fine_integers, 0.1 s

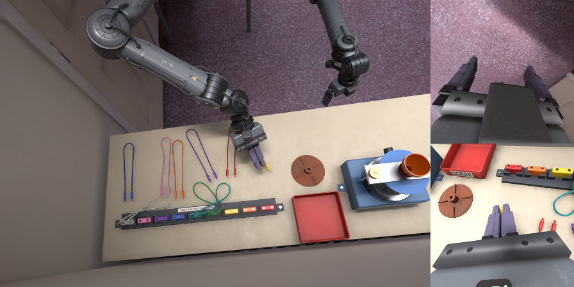R 596 -317 832, 77 0 -64, 0 -100 0, 6. L 445 131 629, 0 0 -100, 0 -100 0, 94. Base. Camera 790 -454 1638, -37 5 -93, 43 89 -12
59568,-31744,83155,28456,-50,13242,646,44481,13098,62942,-31415,-2,-4,9400,0,0,0

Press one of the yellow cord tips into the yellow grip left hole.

58183,-32728,88615,28537,252,13289,16,44480,13015,62907,-31416,0,1,9400,-2,-4,-1
